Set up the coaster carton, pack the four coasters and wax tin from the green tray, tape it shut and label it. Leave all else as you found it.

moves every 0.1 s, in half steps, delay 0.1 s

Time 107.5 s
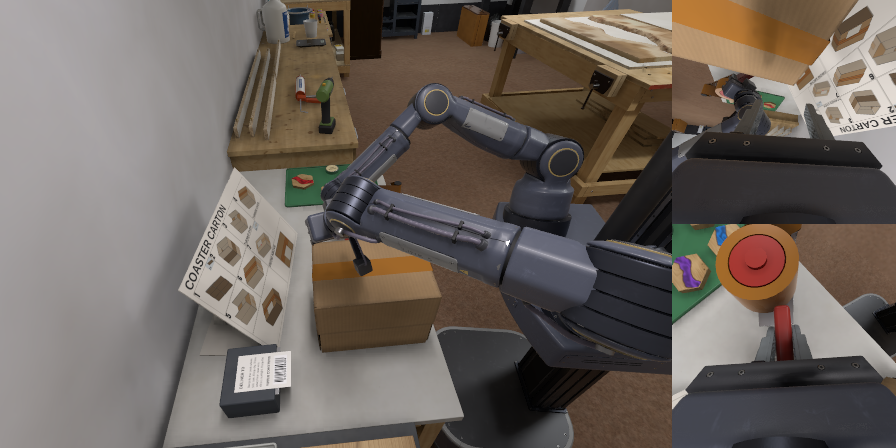C543 R516675440531580551586500449022e556587445 L493623376479579558406500466060e568567295

R498504500
hold
R504496501504500499500
hold
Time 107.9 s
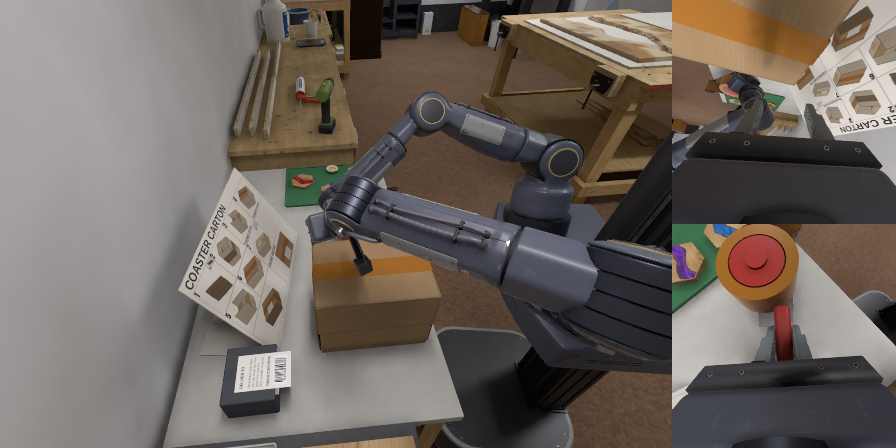C543 R514679440530581551586500449022e555590445 L494623376479579558406500466060e568567295

R502498500506500497500
R502508500
R502520502
R503532504506500499500
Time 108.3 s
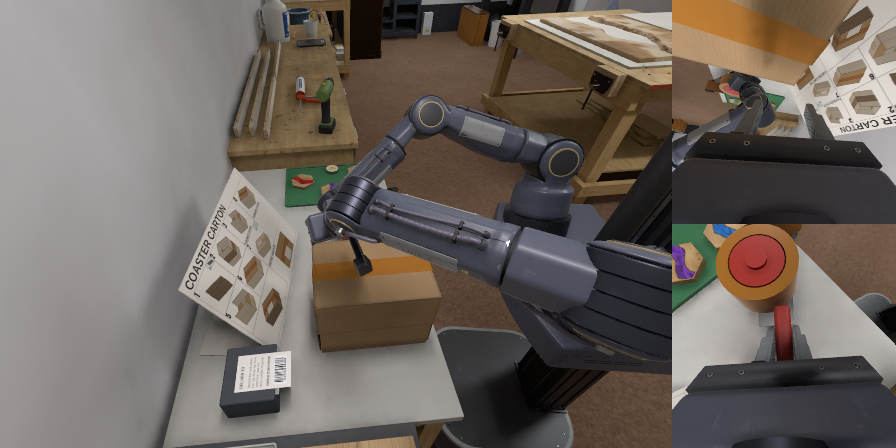C543 R514681440531579552586500449022e554592443 L493623376479579558406500466060e568567295

R503538504
R502528502504498497500
R502518502500498498523
R502506502500500500500
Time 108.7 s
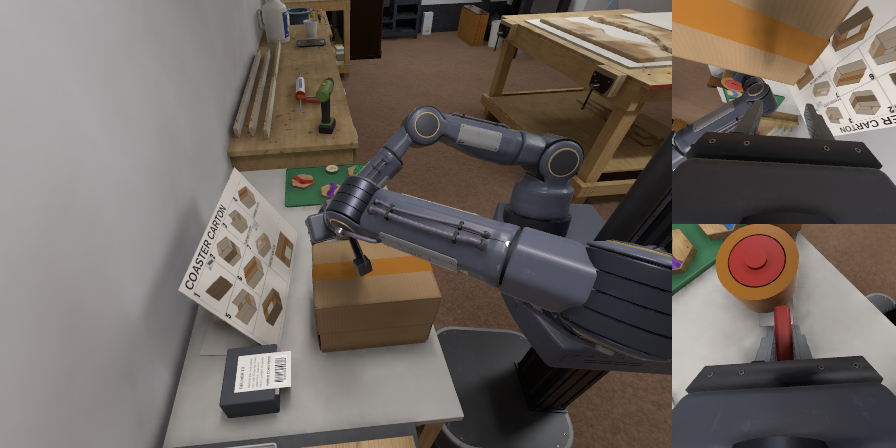C543 R514688440531578554587499450022e552597442 L493623376479579558406500466060e568567295

hold
hold
hold
hold
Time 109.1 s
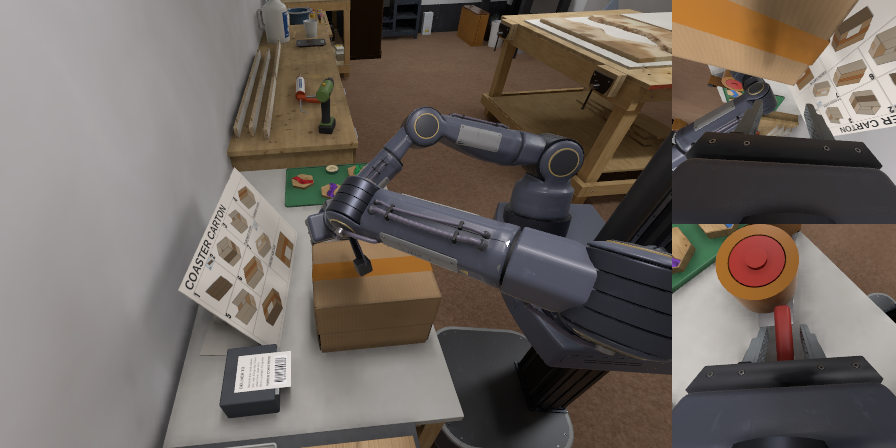C543 R514688441532578554586500450045e552598442 L493623376479579558406500466060e568567295

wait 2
R502500500
R502496498 L504498499
R499478494 L508502490500502500500
R498456490 L515504481
R499424484 L521506472502504500500
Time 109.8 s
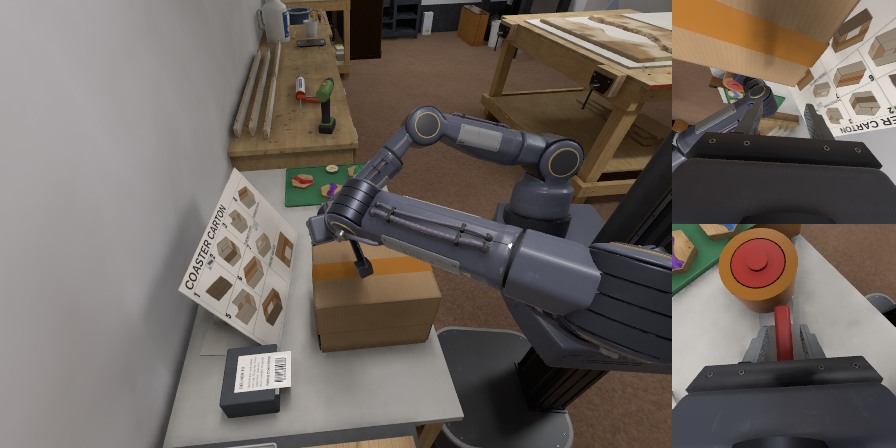C543 R514686440532578554586500450045e552597441 L494624374480579558406500467060e568567294

R503394483e516444501 L524506467502506502500
R523382492e527426515 L530508456504506501500
R545386504e538416527 L537512446504506501500
R557388512e547414532 L540514442504508501500
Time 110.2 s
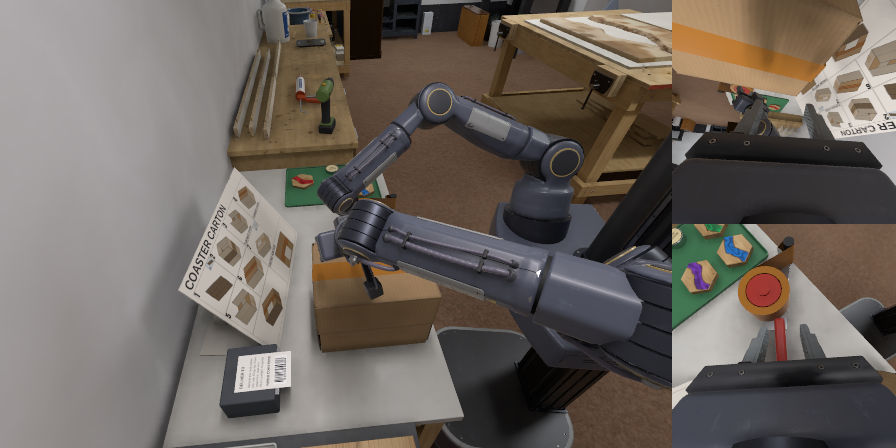C543 R517664437531578554587500450045e556584442 L500626366482577561404500471060e573567287

R559390513e553420531 L540514442504508501500
R558390514 L538514440502508500500
R554392508494498499500 L538514442502508500500
R539406491474492503500 L538516444504508499500
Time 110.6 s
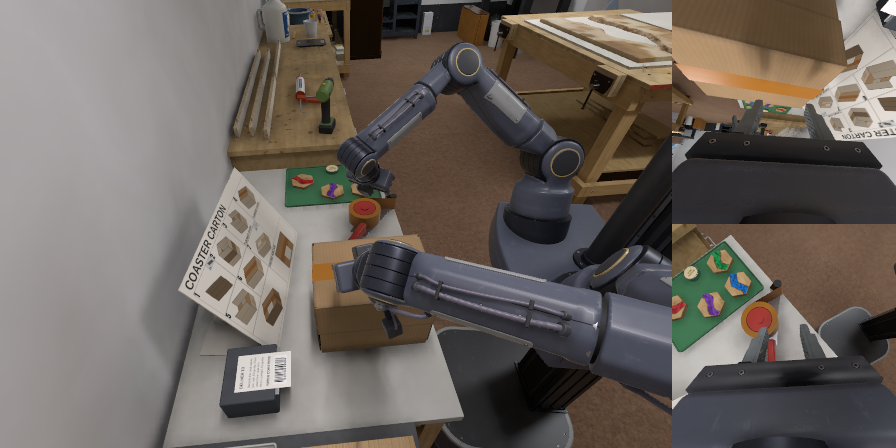C543 R529640439531579553587500450045e568566449 L508629352485576563403500476060e582569277

R519428470456488504500 L537518448504508501505
R493462454440482507500 L535524451504510501500
R472496440430478509500 L534526453504508499510
R459520432429478509500 L528532464502508500500
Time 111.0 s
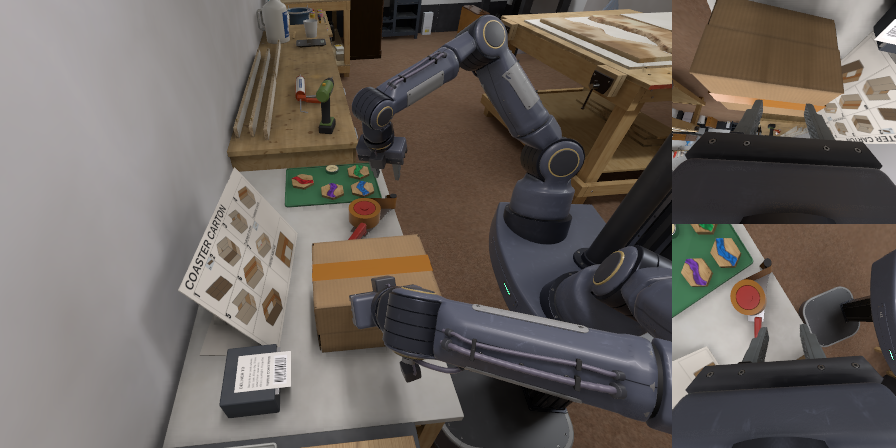C543 R531627431522595524592488463045e581555458 L515634341488573567402500483061e590572269

R452530430427478510505e484544554 L521542474502508502512
R450538430425478512500e475562562 L519548482502506502500
R454546431425478514525 L515548491502504500510
R461558434428480516500 L510548500502504500500
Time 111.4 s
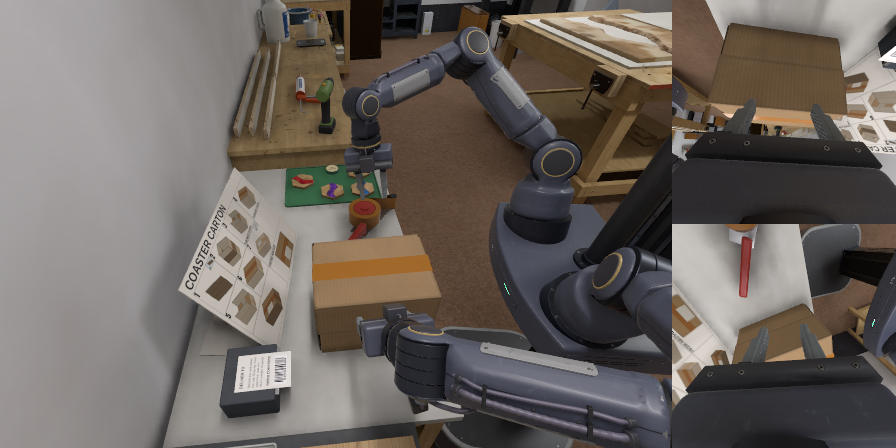C543 R520634416514596474598482489046e579563469 L520644335491572569401500488086e593577264

R469568443434482517537 L505546507502504500505
R484576456448486518500 L502540510
R494576471463492517518 L501530508500502502505
R500562480474496513500 L503524506500502502500
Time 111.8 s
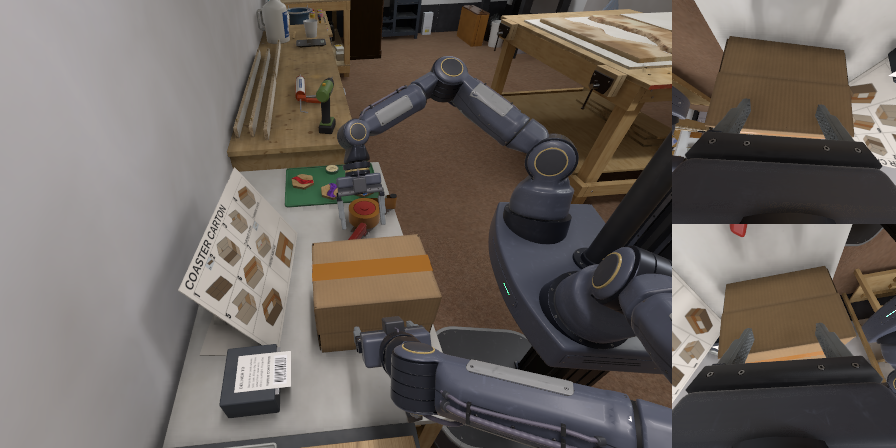C543 R514649404510578438600493507097e574582481 L520653336493571570401500490100e590584262

R502544487481498510500 L503520506
R503520495 L503510504
R504506499 L502502502
hold
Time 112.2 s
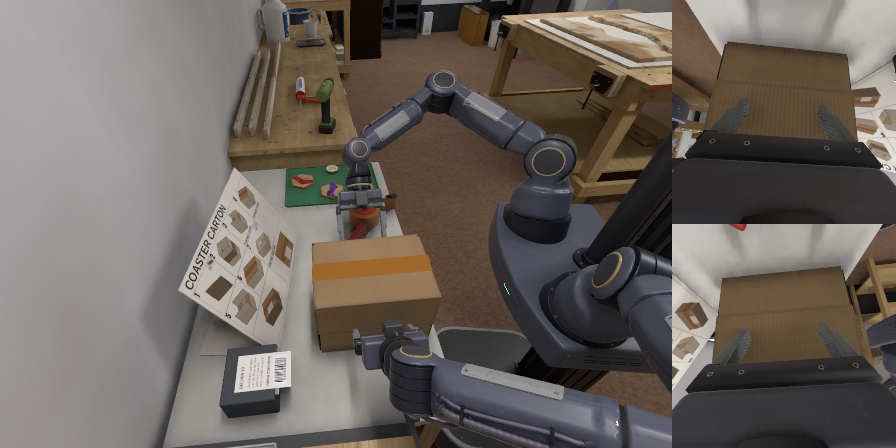C543 R514657402506571430600500509100e573593486 L520657337493571570400500491100e589586262

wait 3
R502500502
R503500504 L500498502
hold
hold
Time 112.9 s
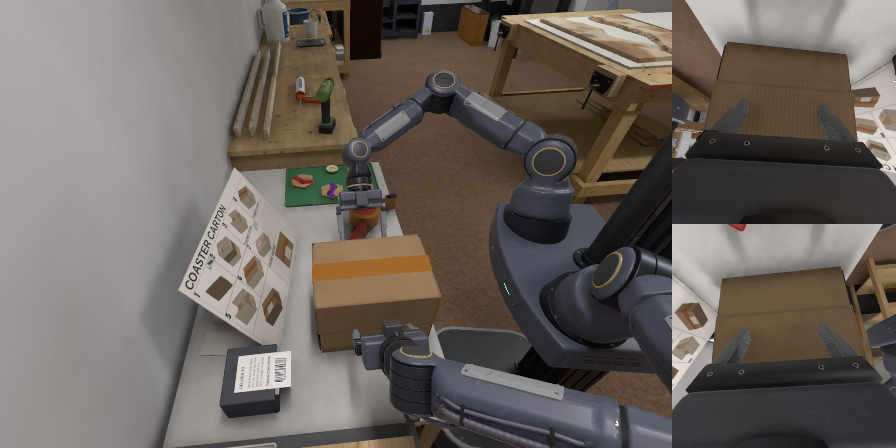C543 R515657402506571430600500509100e573593486 L520657337493571570400500491100e589586262

hold
R503498493 L501498508
R501498484 L499498518500502500500
R503498471498500500500 L498498531
R501498463 L497498537
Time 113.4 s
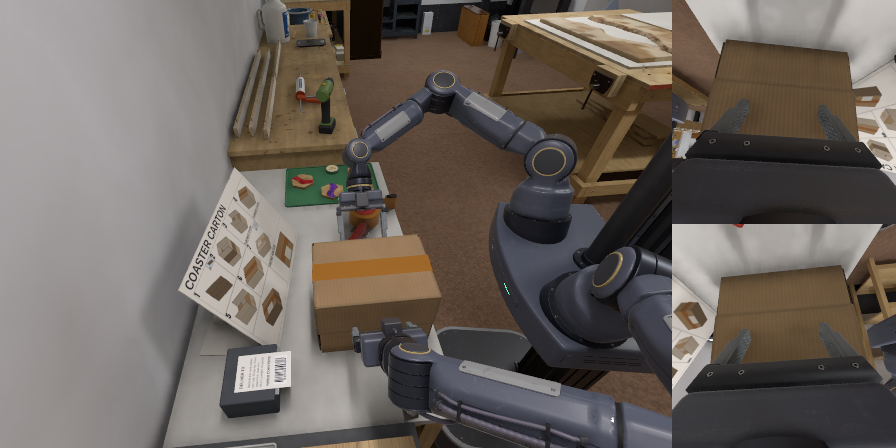C543 R515657401506571430600500509100e572593485 L520657339494571570400500491100e588586263

R502498467 L498498533
R504498479 L501498524
R505498485 L501498518
R505498485 L501498518
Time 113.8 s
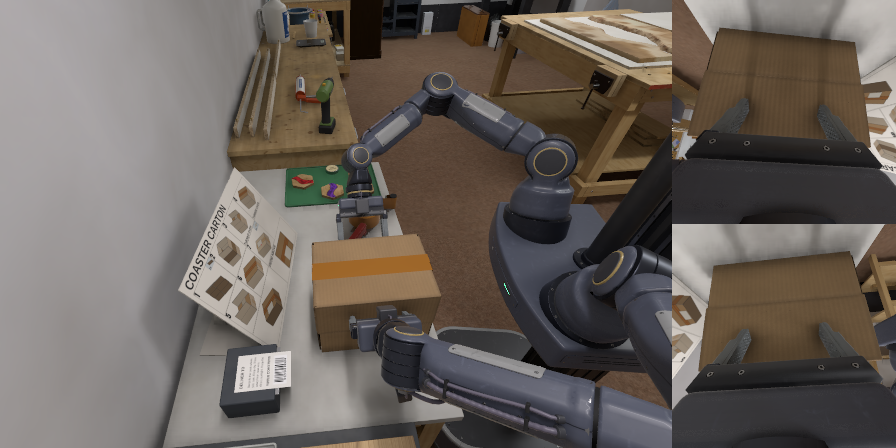C543 R514657395506571430600500509100e570593482 L519657345494571570400500491100e584586265

R505498483
hold
hold
R507484482496500499500 L503484518506500499500
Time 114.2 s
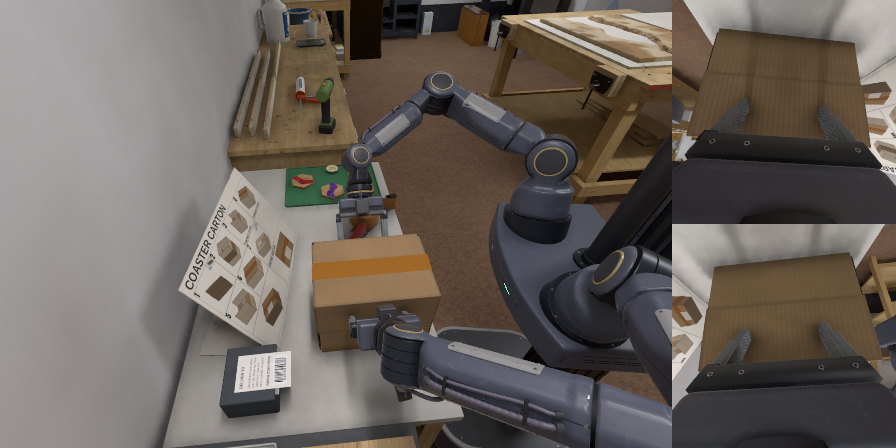C543 R514657395506572430600500509100e570592482 L519657345494572569400500491100e584585265

R507468482495500493500 L503468518507500495500e494506501
R506448480487502476500 L501450518516500477500
R505440481480504457500 L501442518527498460500
R505444481475506446500 L500444520533494451500
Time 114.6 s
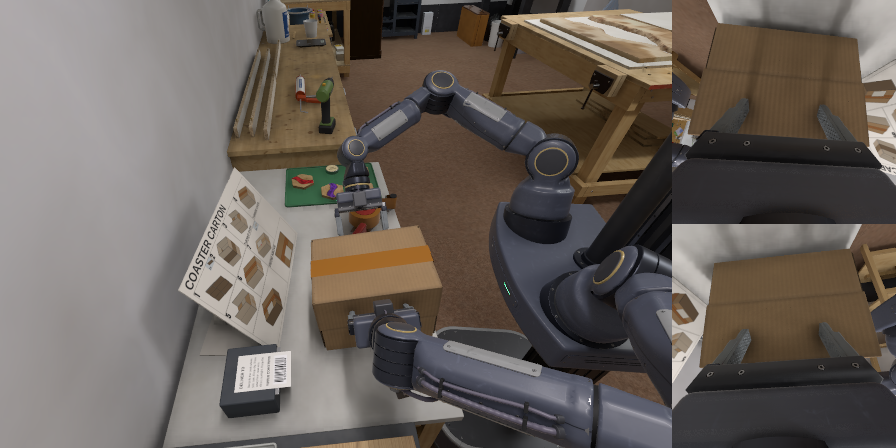C543 R515650395514567427599488508100e570591481 L519650345503567574401513492100e583586265

R505456481477508445500 L502454520531490449500
R506464480477512443500 L504464520531488449500
R506472480479514443500e481548487 L503474518531484449500
R506482480481516443500e487554494 L502482520529482448500
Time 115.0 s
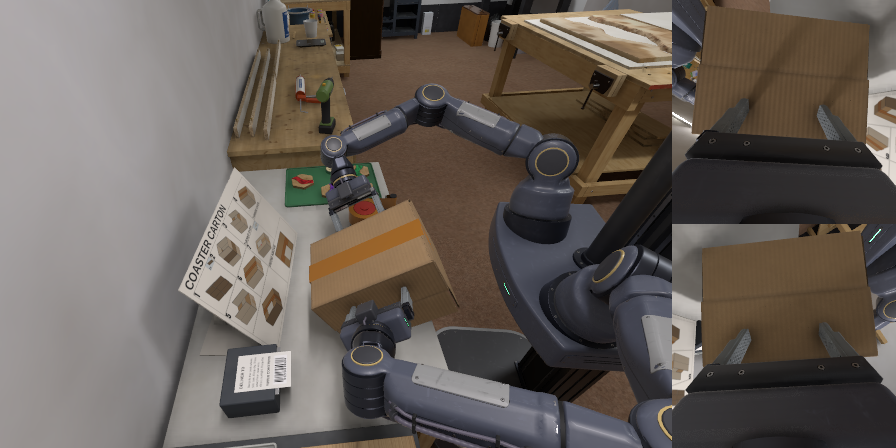C543 R514641394533545417586450507100e565599477 L519641345519545587414551493100e578593266

R506490480483518444500e491544498 L501490518525482448500
R507500482485520444500e501538506 L502498520523480447500
R507506482487522443500e504538511 L502506520523476447500
R507514482492524445500e507540517 L502514520519476448500
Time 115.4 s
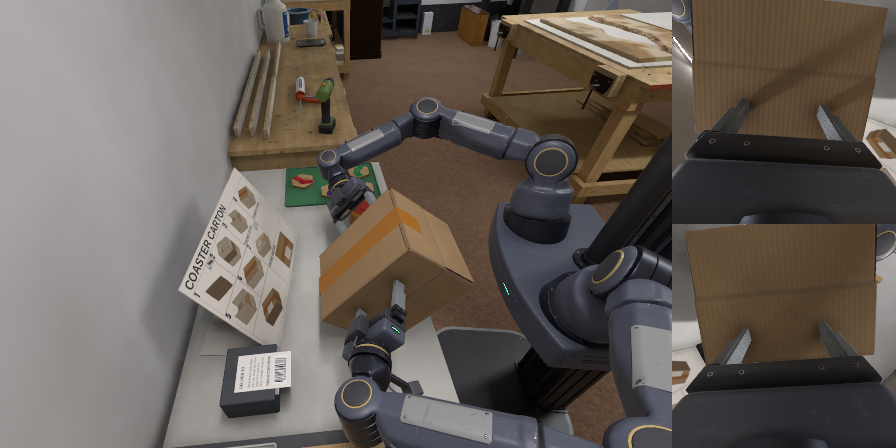C543 R514641394535520409559419505100e563608478 L519640346520520596441581495100e577602265

R506522480494524444500e510538521 L503522518516476446500
R506530480495524444500e512530518 L504530520512474447500
R507536482498524445500e514524518 L504534520510474447500
R509532482502524447500e516518521 L503532518506474446500
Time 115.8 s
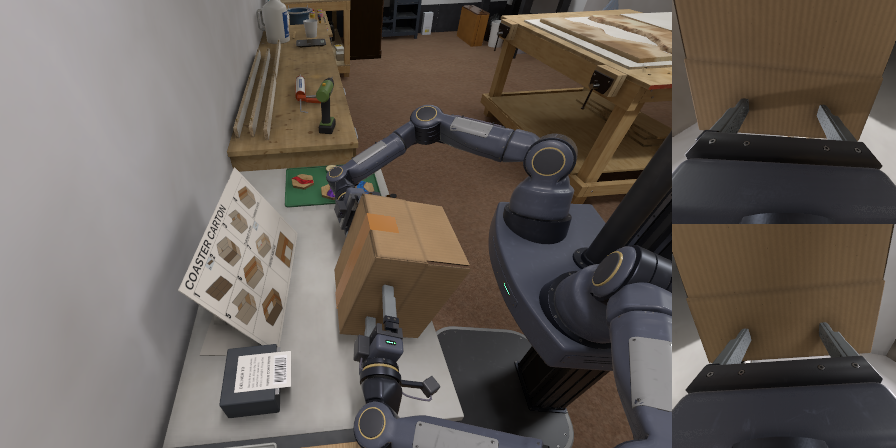C543 R514647393523503403522402502100e566616483 L519647346506503600479598498100e580609261

R507520482504524446500e519502523 L503520518504476446500
R507506484506524446500e516480521 L505508517502476447500
R508492486510524447500e518460519 L503494516500476445500e506478499
R508490486512524447500 L503492514496476446500e516452497
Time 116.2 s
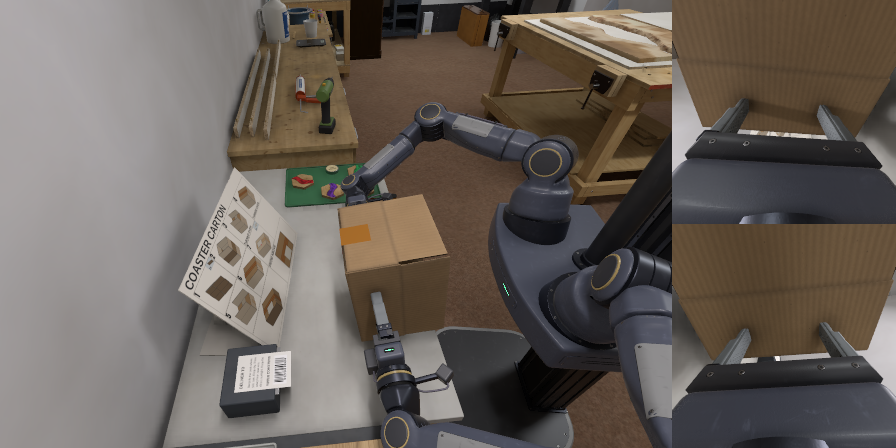C543 R514651393504501400481402498100e571617489 L519650347487501599519598502100e585609258

R507500484514522446500 L505500513494476446500e509442504
R505506485517520448500 L505506515492478447500e500438512
R506514487519520448500 L503514516490480445500e495438517
R507520484521520447500 L503520516487482443500
